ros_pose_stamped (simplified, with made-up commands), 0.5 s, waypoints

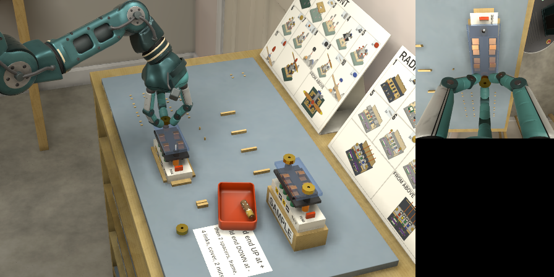R 545 -91 939, 0 0 -100, -54 84 0, 18, tips 0 -17 152, 15 8 152, -15 9 152. Base. Camera -174 -954 1737, 56 57 -61, 72 -69 2
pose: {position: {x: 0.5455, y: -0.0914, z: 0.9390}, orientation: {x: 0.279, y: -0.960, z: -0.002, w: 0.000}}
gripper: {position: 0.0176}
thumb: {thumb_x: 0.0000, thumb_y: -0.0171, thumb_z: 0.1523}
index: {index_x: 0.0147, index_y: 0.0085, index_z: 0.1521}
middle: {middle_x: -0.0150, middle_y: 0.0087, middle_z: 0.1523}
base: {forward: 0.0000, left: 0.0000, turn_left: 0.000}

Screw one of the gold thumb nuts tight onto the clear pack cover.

pose: {position: {x: 0.5472, y: -0.0908, z: 0.9398}, orientation: {x: -0.272, y: -0.962, z: 0.000, w: 0.002}}
gripper: {position: 0.0024}
thumb: {thumb_x: 0.0000, thumb_y: -0.0059, thumb_z: 0.1468}
index: {index_x: 0.0011, index_y: 0.0007, index_z: 0.1444}
middle: {middle_x: -0.0016, middle_y: 0.0010, middle_z: 0.1447}
